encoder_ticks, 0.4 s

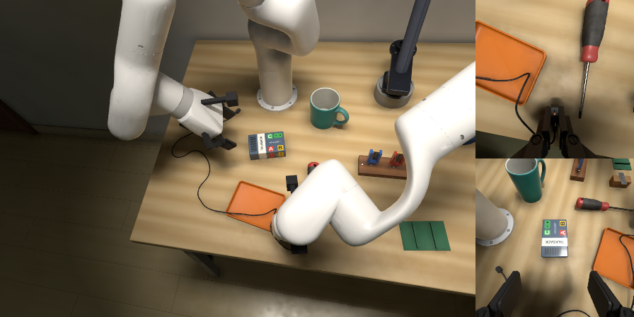R joints -17 21 -25 129 -154 -67 10, 281 -398 900, -18 54 -82, 95 32 0, 89. L joints 44 55 4 62 12 70 -120, 477 -183 838, -25 -8 -97, -31 95 0, 10. Camera 714 -129 1615, -43 -27 -86, -29 95 -15
1851,2286,1764,3513,301,1281,2163,89,2553,2677,2088,2749,2179,2845,681,10

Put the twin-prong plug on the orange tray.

1851,2286,1764,3513,301,1281,2163,89,2615,2598,2056,2892,2242,2711,937,0
